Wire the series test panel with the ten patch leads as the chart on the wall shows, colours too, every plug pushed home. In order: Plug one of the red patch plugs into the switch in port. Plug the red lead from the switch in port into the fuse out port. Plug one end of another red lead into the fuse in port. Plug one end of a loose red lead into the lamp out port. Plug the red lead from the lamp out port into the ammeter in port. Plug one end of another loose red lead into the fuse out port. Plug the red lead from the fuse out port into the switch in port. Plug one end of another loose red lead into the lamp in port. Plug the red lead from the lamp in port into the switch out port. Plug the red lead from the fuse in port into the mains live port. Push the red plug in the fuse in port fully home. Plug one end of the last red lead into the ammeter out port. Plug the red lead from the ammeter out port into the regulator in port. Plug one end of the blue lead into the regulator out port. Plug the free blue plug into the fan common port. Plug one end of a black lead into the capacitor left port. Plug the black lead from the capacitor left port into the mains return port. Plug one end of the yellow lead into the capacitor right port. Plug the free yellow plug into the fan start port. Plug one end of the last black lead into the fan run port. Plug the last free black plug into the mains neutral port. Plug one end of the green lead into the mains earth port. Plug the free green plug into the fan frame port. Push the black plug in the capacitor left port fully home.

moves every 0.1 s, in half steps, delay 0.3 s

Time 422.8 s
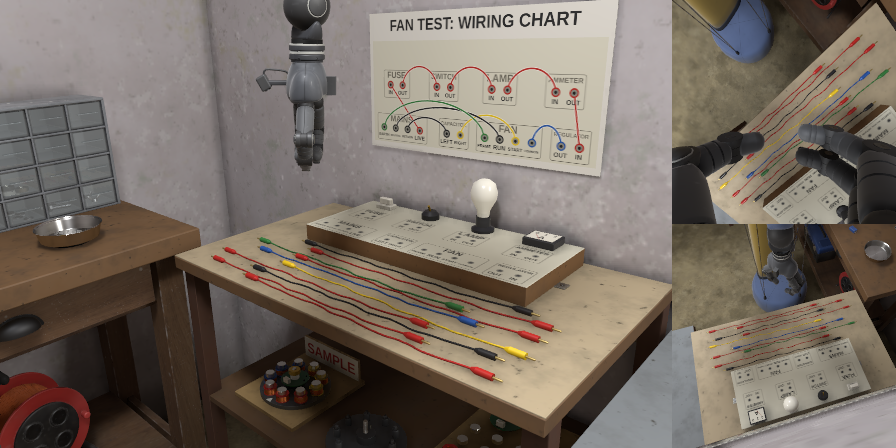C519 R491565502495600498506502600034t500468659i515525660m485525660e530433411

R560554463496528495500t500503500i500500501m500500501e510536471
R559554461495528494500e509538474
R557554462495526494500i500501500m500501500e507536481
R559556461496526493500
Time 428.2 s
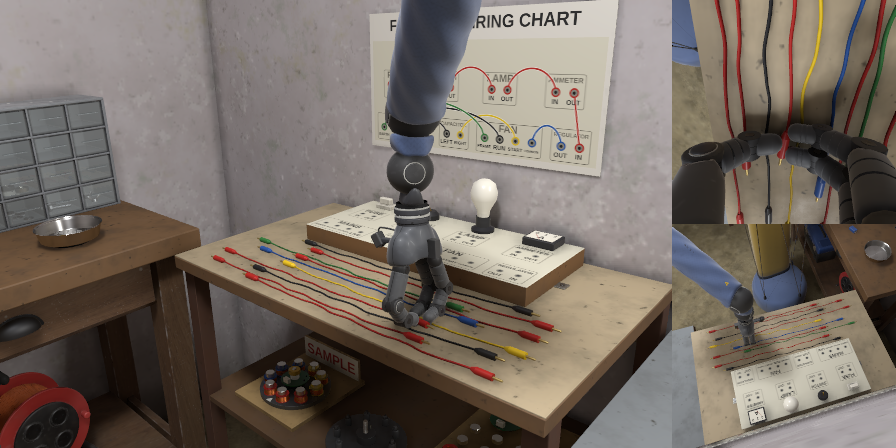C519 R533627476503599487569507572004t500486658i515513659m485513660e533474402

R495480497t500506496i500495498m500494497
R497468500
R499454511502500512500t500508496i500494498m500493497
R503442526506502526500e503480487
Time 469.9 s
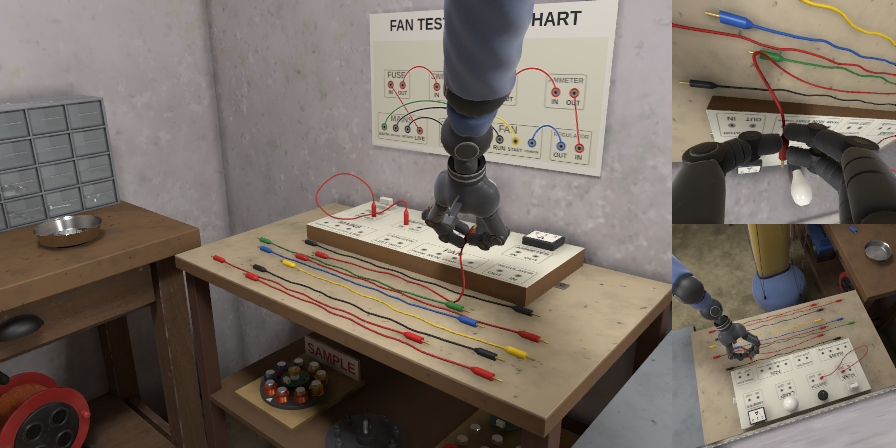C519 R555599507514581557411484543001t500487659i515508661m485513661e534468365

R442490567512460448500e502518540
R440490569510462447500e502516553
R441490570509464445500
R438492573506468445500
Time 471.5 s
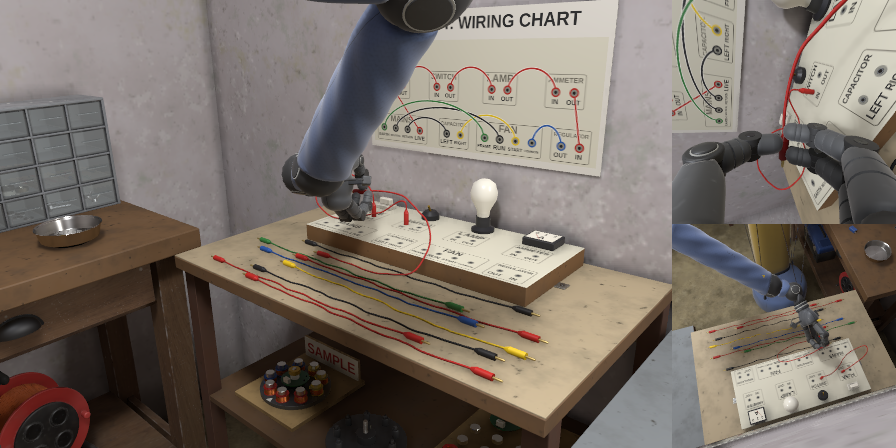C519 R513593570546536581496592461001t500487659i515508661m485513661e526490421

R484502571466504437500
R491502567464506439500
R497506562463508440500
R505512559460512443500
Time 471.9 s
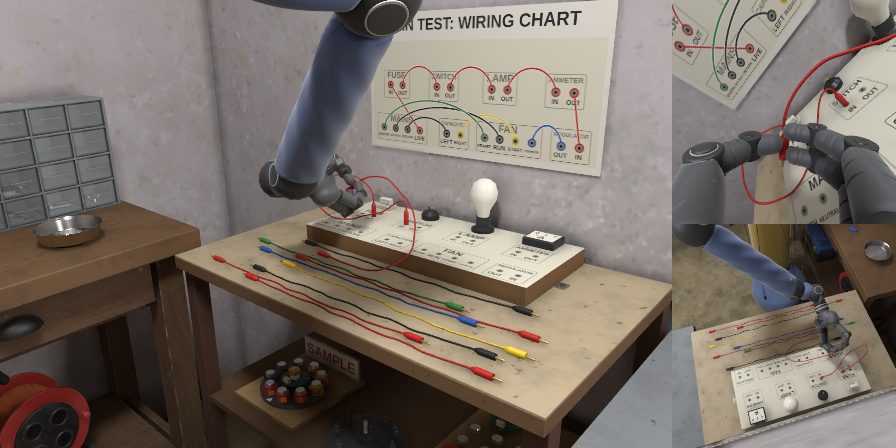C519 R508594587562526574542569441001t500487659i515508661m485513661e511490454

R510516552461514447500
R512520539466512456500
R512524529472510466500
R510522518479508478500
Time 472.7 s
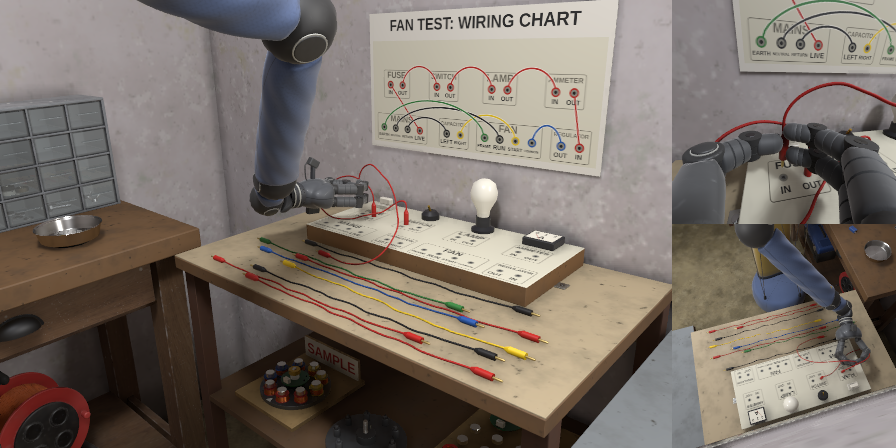C519 R512602605581509557557502418001t500487659i515508661m485513661e486502480

R497500500
hold
hold
hold
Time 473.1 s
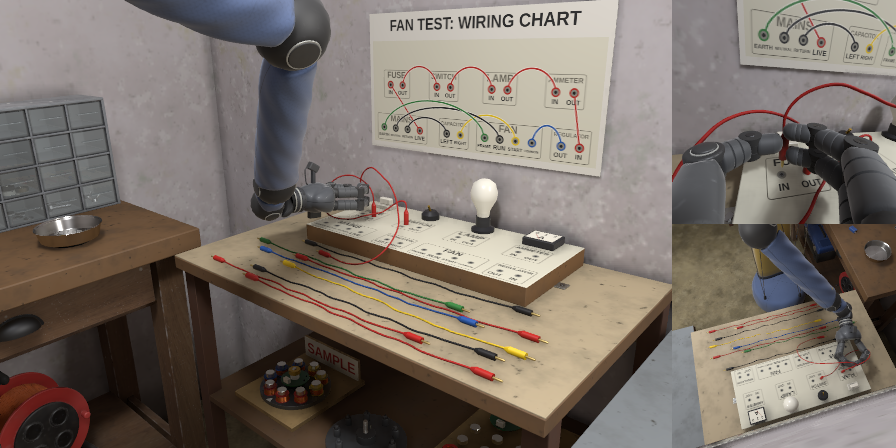C519 R513603605582509557557500418001t500487659i515508661m485513661e485503480

hold
R493502498
R492508496498502501500
R493510498
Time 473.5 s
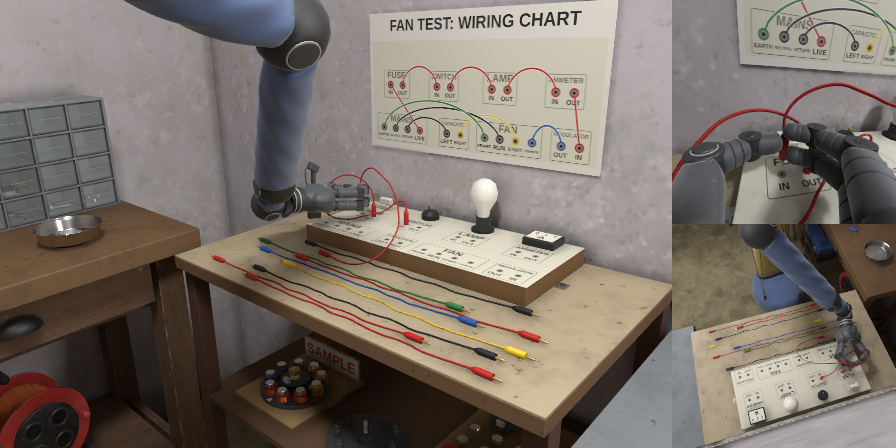C519 R513604605582509557557500418001t500487659i515508661m485513661e485503480

R499508498
R501506502
R503502503
R501502502
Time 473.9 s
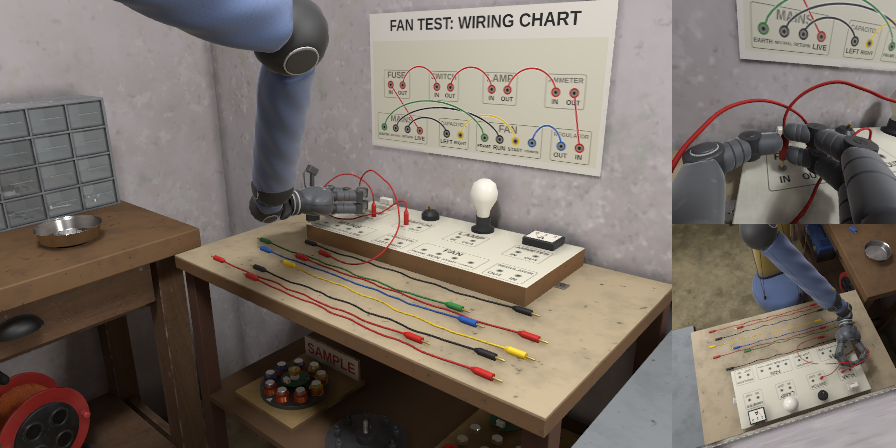C519 R512606605582510556557500418001t500487659i515508661m485513661e484505480

R500502500
R499502498
R497502500
R497502500
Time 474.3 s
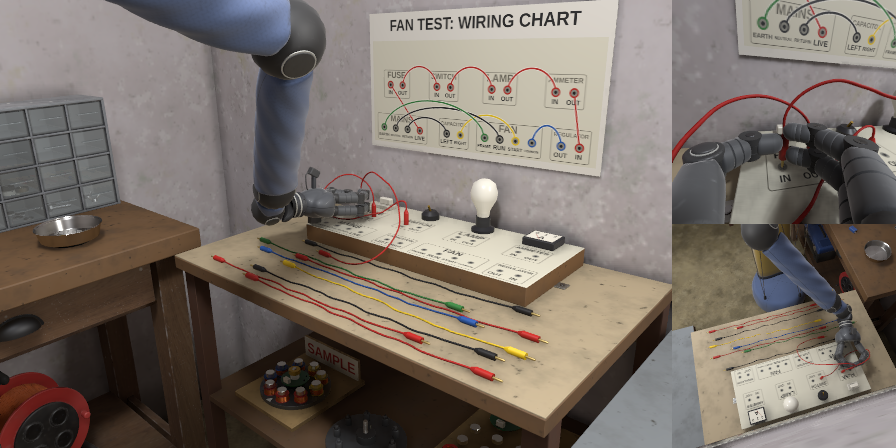C519 R513607605582510556557500418001t500487659i515508661m485513661e483506480

R496502498t500515491i500488493m500486493
R496502498t500516489i500486491m500485491
Rt500518488i500485491m500484491
Rm500483490
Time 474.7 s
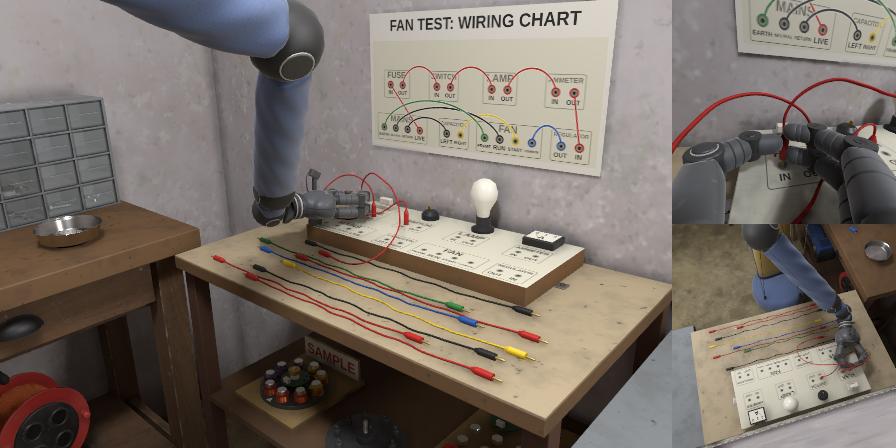C519 R513608605582510556557500418001t500487659i515508661m485513661e482507481

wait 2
R496502498
R496508498498500501500
R496512498
R496512498
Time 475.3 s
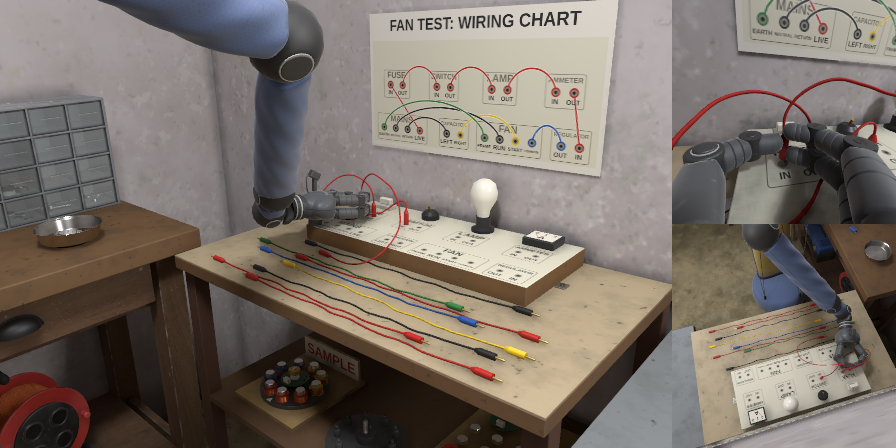C519 R513609605582510556557500418001t500487659i515508661m485513661e482507481

R496512498
R496516498
R496518498
R494514500
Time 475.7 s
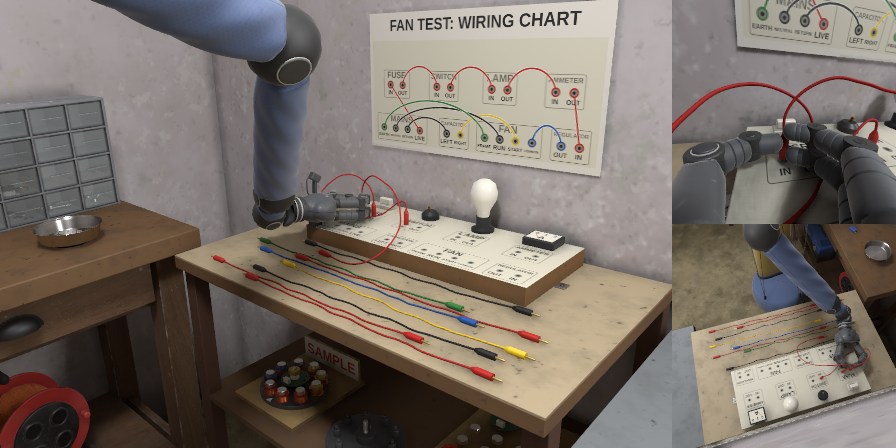C519 R513610606582510556556500417001t500487660i515508661m485513661e481509481

hold
hold
R495506497
R495500497
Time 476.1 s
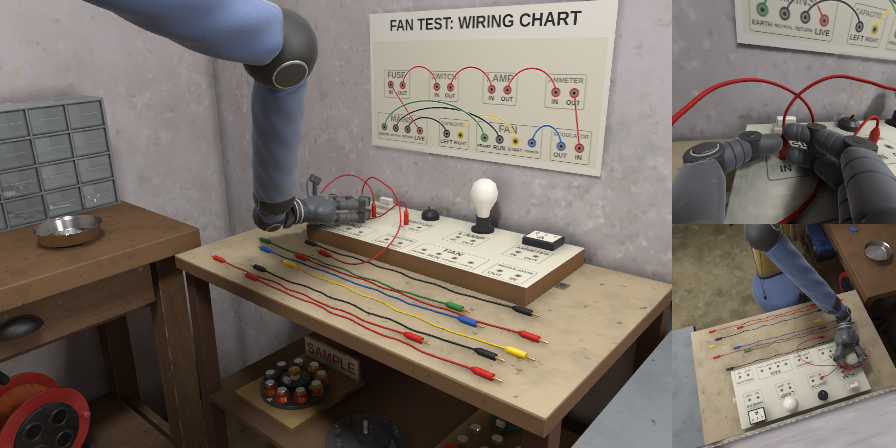C519 R513612606582510556556500417001t500487660i515508661m485513661e480510481

hold
hold
Rt500516489i500487491m500485491
Rt500508494i500496495m500493495
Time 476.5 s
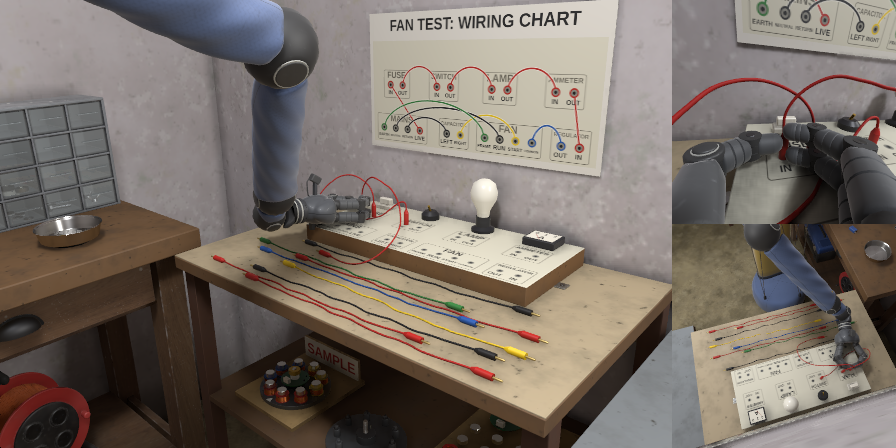C519 R513612606582511556556500417001t500487660i515508661m485513661e481510481

Rt500497498i500506498m500502498
Rt500494499i500510499m500505499
Rt500493500i500510499m500506499
Rm500506500
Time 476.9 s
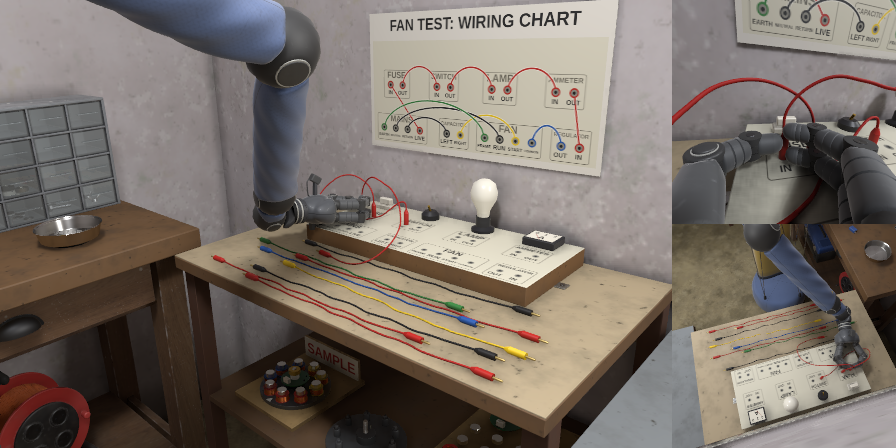C519 R513612606582511556557500418002t500487659i515510660m485513661e481509481

Rt500498500i500502500m500505500
Rm500504500
hold
hold
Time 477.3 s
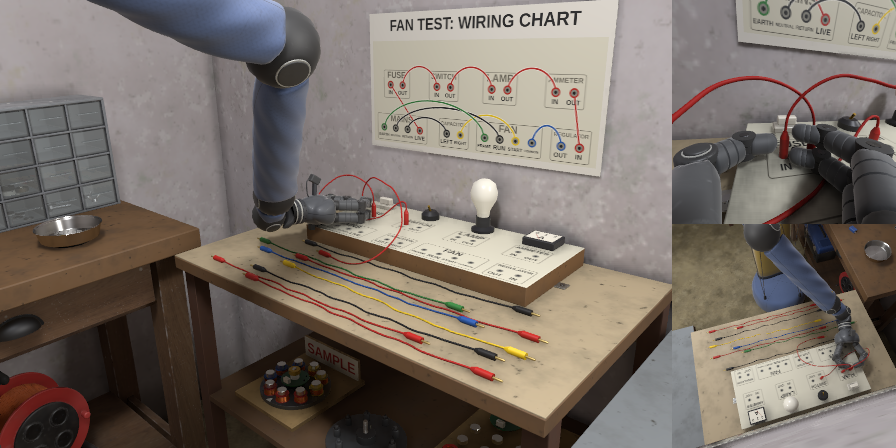C519 R513612606582511556557499418015t500480659i515519660m485518660e481509481

hold
R489496493m500501501
R480492485
R466486479m500500501
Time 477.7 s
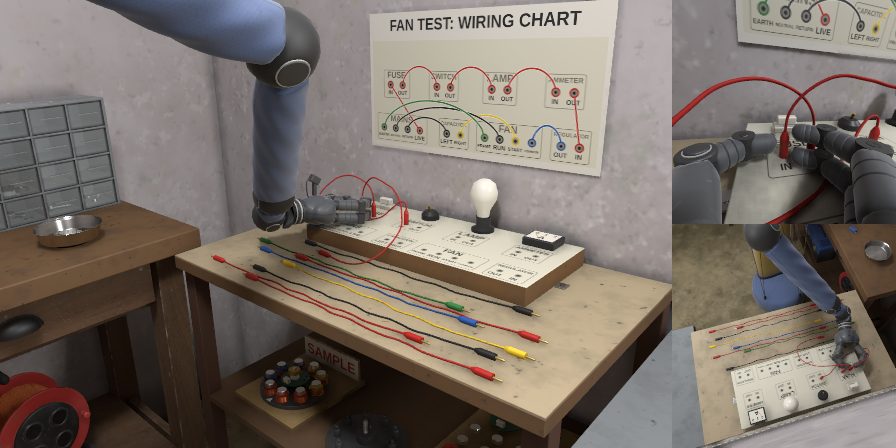C519 R513612606582511556557499418016t500480658i515518660m485519659e481509481

R457474474500500500500t500495500i500505500m500505500
R453454469493500511500t500494500i500506500m500507500
R455436468488500523500t500495500i500505500m500505500
R463430466502496527500t500495500i500504500m500505500
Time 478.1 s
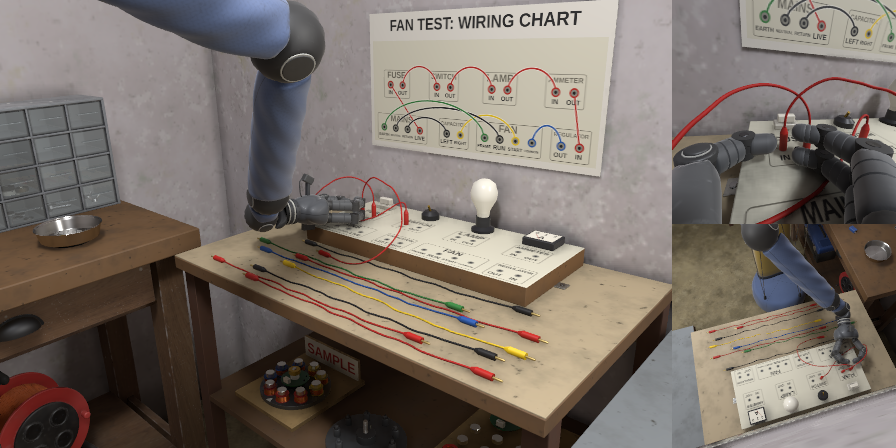C519 R507609601582511557557499418018t500480658i515519660m485521660e484506480

R472440463520490530500t500496500
R474454459532486538500t500496500e561440449
R473464452539482546500t500496501e557434452
R469472448541482552500e551442449
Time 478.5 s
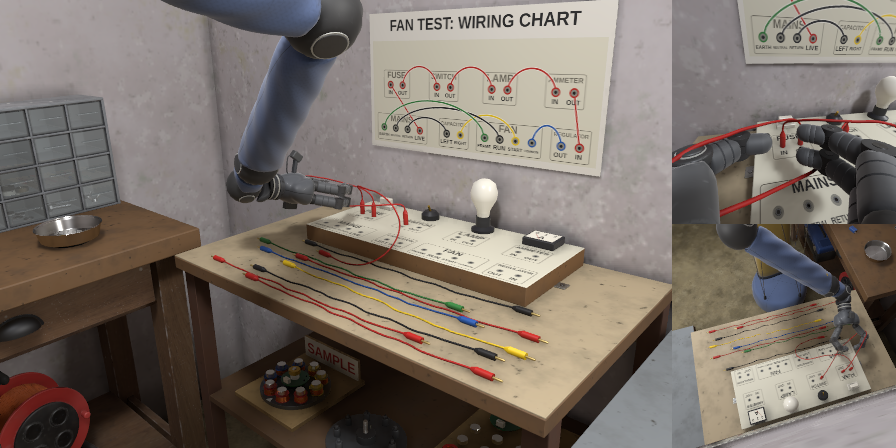C519 R499597593575526560559513420029t500474658i515524660m485527660e500495467

R465472449539486556500e550470432
R458472447536488559500m500499499e552510409
R454470445535490560500t500492500m500497498
R448470442533494564500
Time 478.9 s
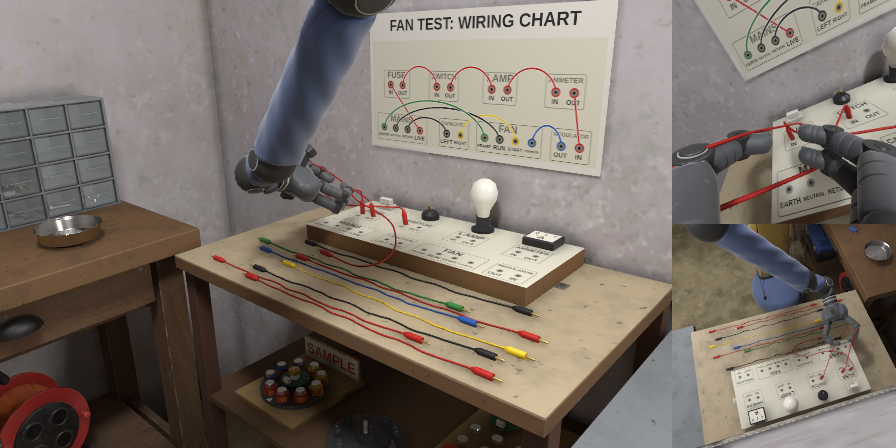C519 R498593583557532575553555436028t500476659i515525660m485529661e513484454

R444468443528498568500t500489501m500497498
R440470441522502570500t500487501m500497497e533524394
R490492503496500485500m500496497e491504521 B500500500
Rt500486501m500497496
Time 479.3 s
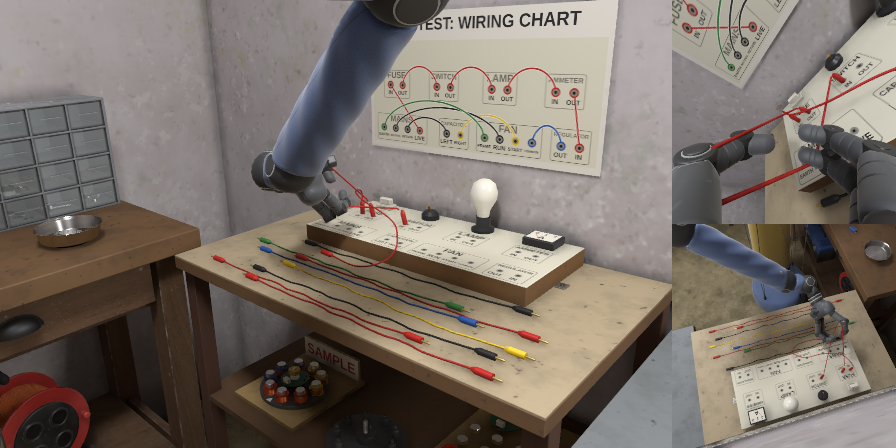C519 R498592575540538583521585451025t500478658i515525660m485527662e523488431

Rm500499497
Rt500491500
hold
R481490490
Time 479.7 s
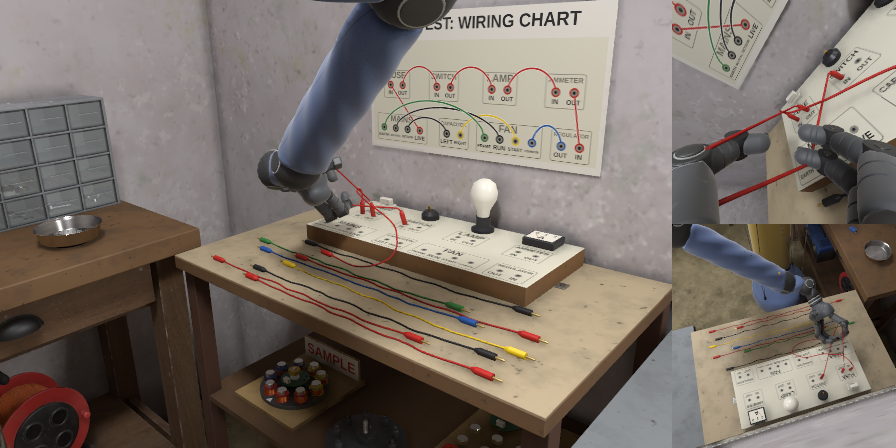C519 R499593576542539582527581448029t500473659i515525660m485524660e522488434

R479488491t500492500m500500498
R478486492
R479486494t500494500m500501499
R481488495t500495500
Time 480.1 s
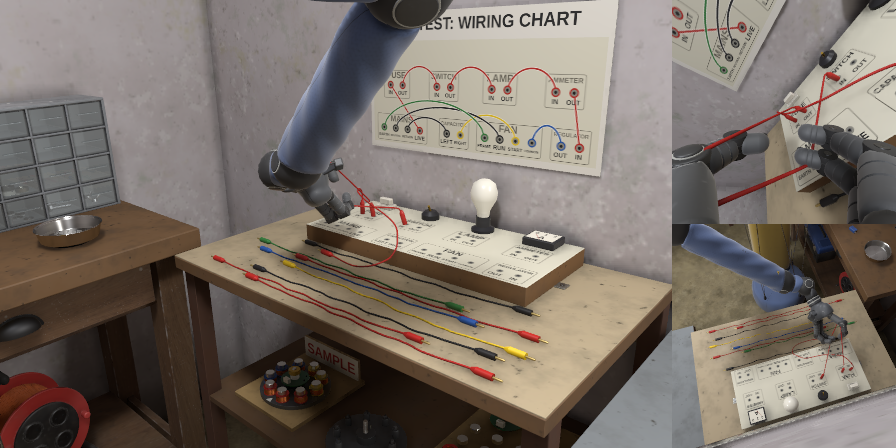C519 R500594576542539582526581448031t500471659i515525660m485524659e522488433

R482490494m500501500
R485490494t500496500
R485490494t500496501m500502501
R485492494
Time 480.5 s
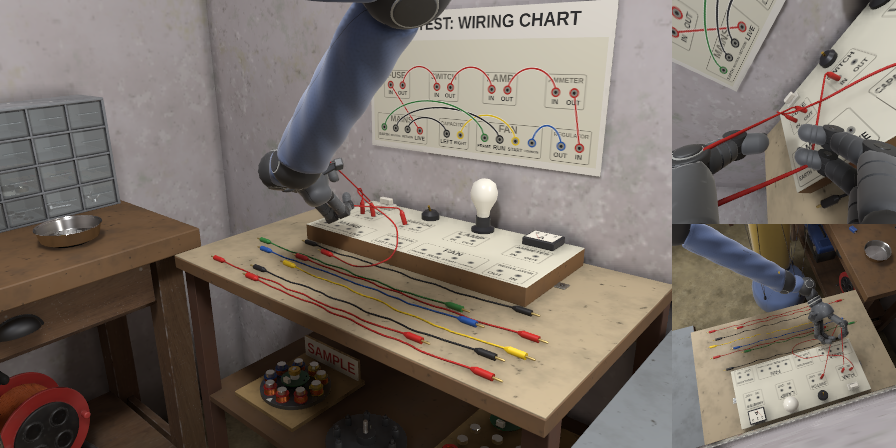C519 R500594577542539582526581448031t500471658i515525660m485524659e522488433

R486492496t500498500
Rt500502499i500498500m500499500
Rt500505498i500496499m500497499
R485490494t500504498
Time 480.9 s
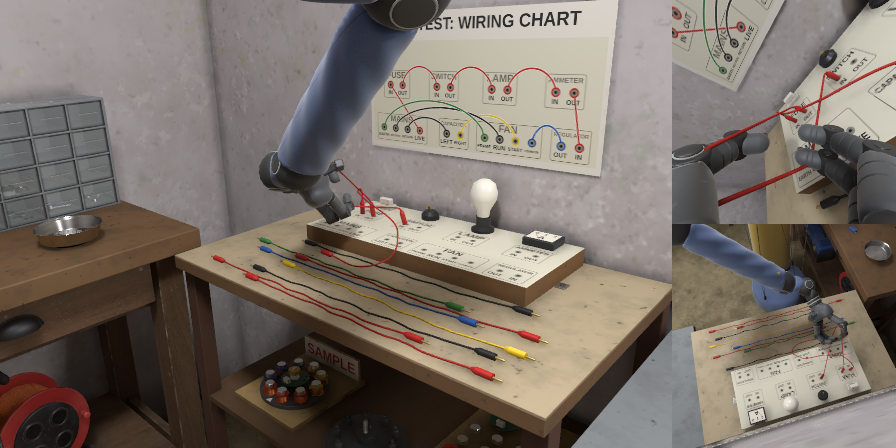C519 R500594577542539582526582448030t500472659i515525660m485524659e522489434

R485486492504498507500t500501499i500498499m500498499
R487482487504496517500t500496501i500502500m500500499
R485478479506492532500t500494502i500504501m500501500
R483478470505492546500t500493502m500501500
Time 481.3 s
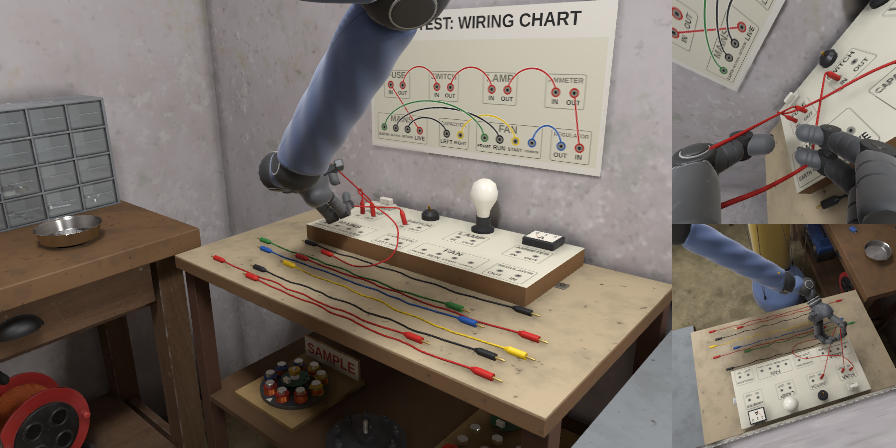C519 R500594576541539582524583449021t500479656i515522659m485524660e523489432

R479478466502494556500t500492502e525484427
R471478462499498564500m500501499
R462478458493504566500t500492501m500502498
R456482456488510567500t500492501m500504498
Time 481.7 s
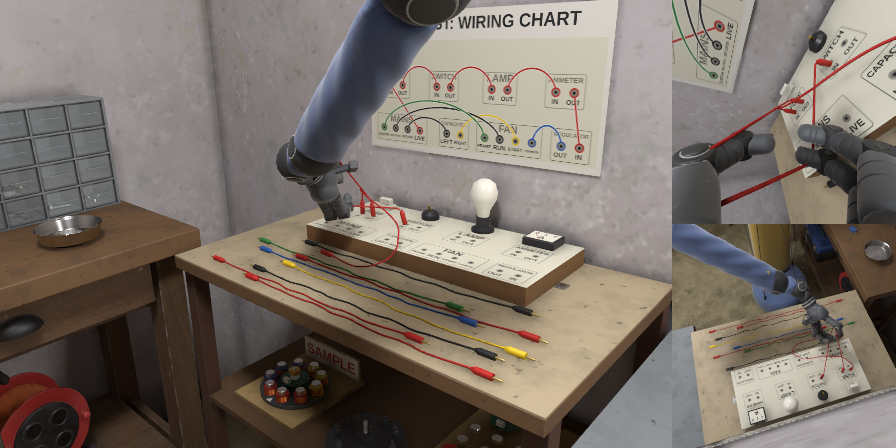C519 R501593573527547584504587451024t500478658i515525660m485524661e526488422

R451482457484518565500e509488467
R447484456480524564500t500494500m500508497e506486482
R445486460476528559500t500496500m500513498
R493492498502498496500t500501500i500497500m500517500 B500500500
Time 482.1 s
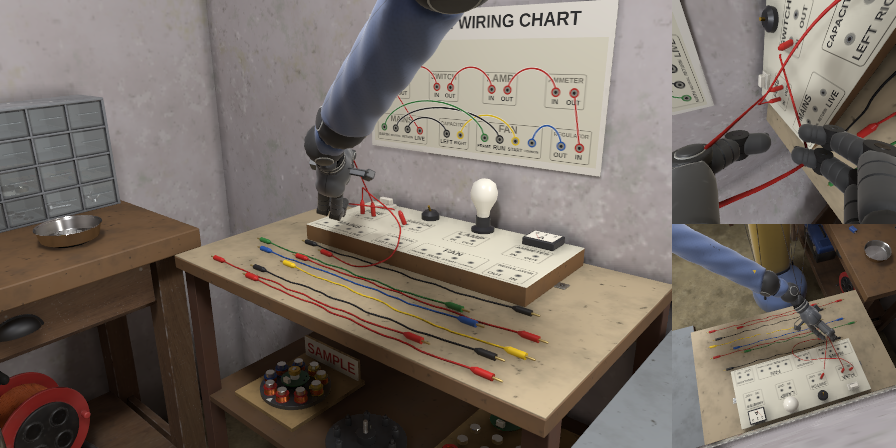C519 R501593567506561579456573447027t500472659i515526660m485517660e531483408

R494488502507490484500t500503500m500523503
Rt500505500m500524503
Rt500503500m500524504
Rt500502500m500526504
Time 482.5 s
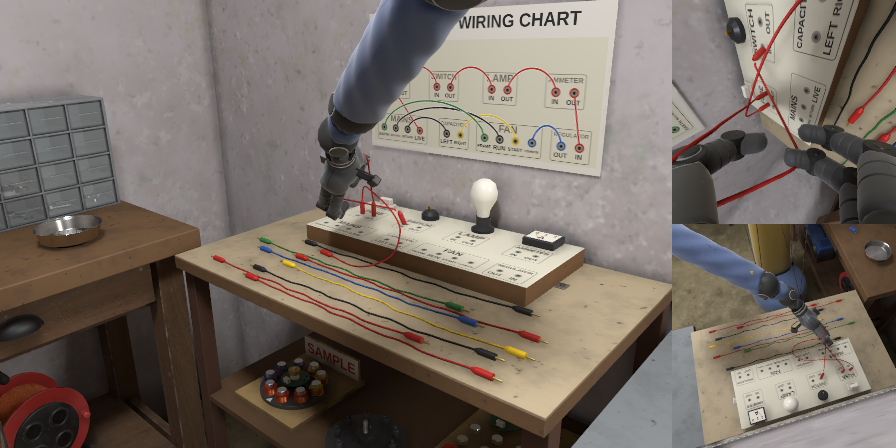C519 R503594566503565576445565447024t500471659i515524660m485512656e531483408

R471492490500500503500m500527504
R471490490m500527504
R473490489m500528504
R473490489m500529504e500498506
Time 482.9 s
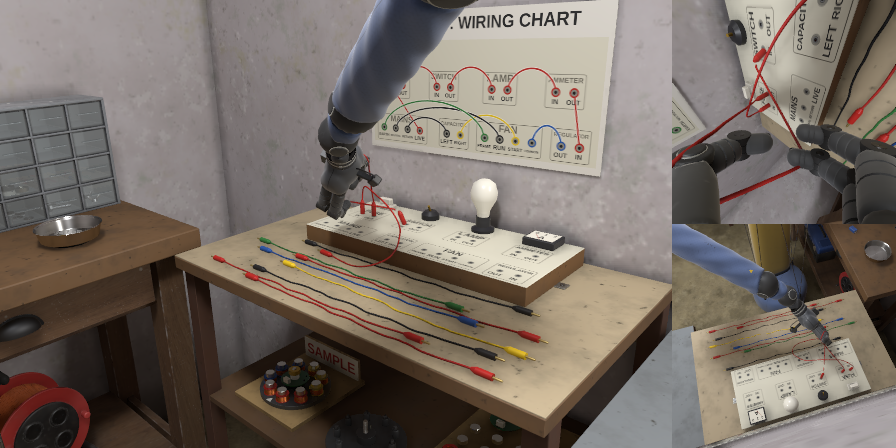C519 R504594566503565576444564447021t500476659i515523660m485516657e531483408

R474492491t500499499m500529504
R475492492m500530504
R477492491m500530504
R477492491t500497500m500531504
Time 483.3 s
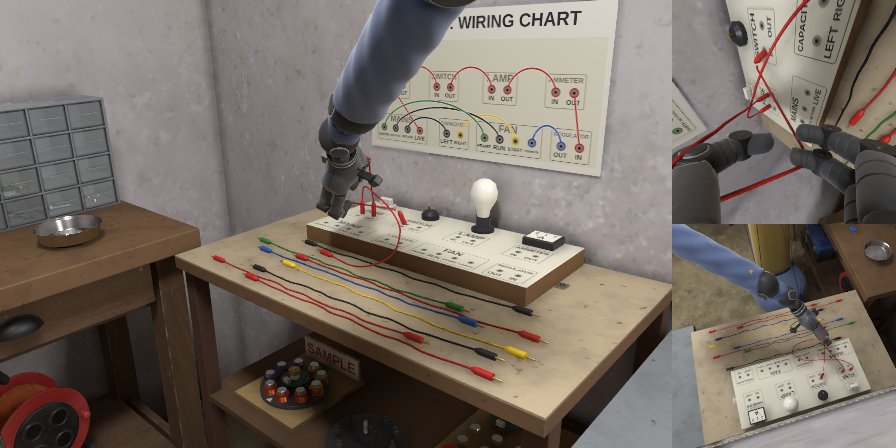C519 R504594567503565576444564448021t500477659i515523660m485518658e531483408

R478492492
Rt500496501m500531505
R476492494m500531505
R475494492497502505500t500492501i500503500m500535504
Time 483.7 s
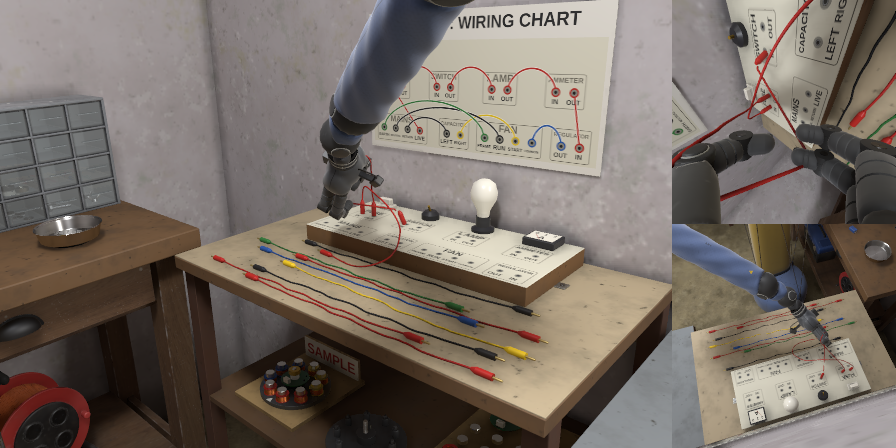C519 R505594567503565576444564448021t500478658i515523660m485520658e531483408

R473500489493512511500t500492501m500536504
R470504486490524516500t500492500m500536504
R467506486489528517500t500493500m500537504
R464508486487528519500m500538504
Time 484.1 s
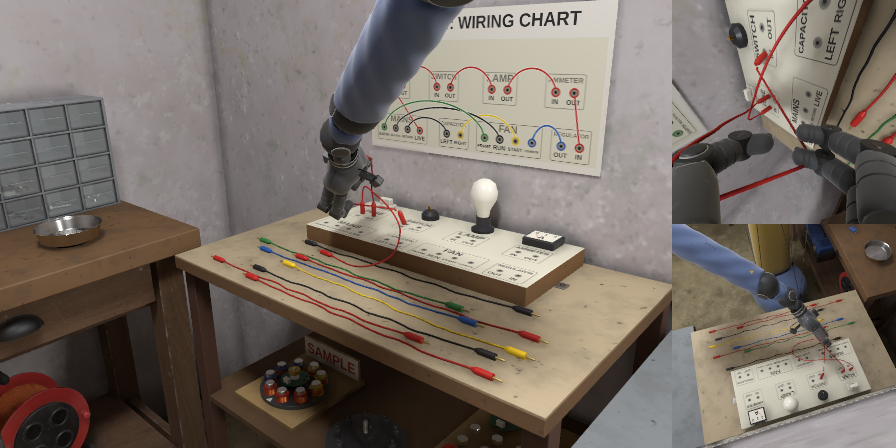C519 R505595567505566575440562449025t500475658i515524660m485521658e530483409

R464506486487526519500m500539504
R463508484487526519500t500496501m500540505
R462506482487528519500e490508532
R462508482487526519500e490506532
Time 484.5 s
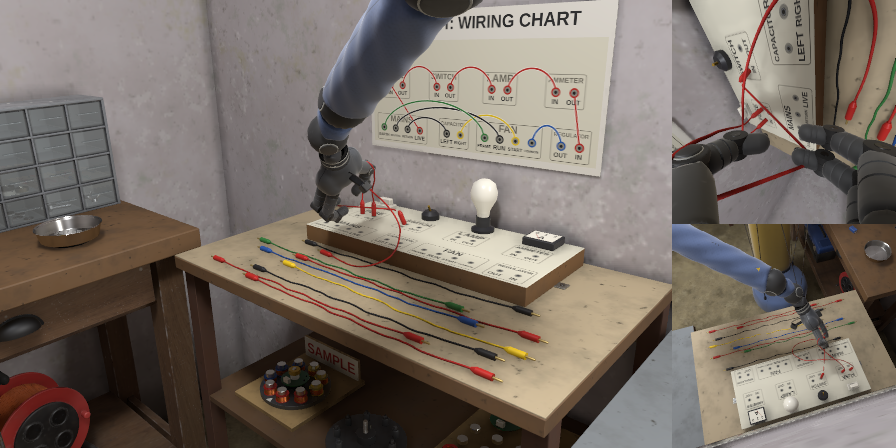C519 R504598565513572568424551461029t500472658i515526660m485520658e529486413

R460508484489526517500m500542506
R459508482489526517500t500498500
R459508482487526519500t500499500
R459508482486524517500m500543505
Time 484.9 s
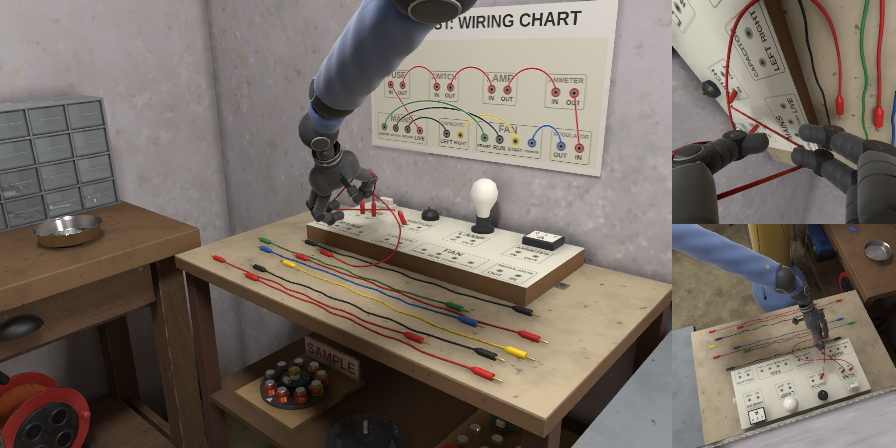C519 R503602564519579558411539476029t500471659i515526660m485519658e527487419

R457508484487524516500m500544505
R458510481489526517500t500500501
R458508481489524517500e486514533
R458510478489524515500e484514534
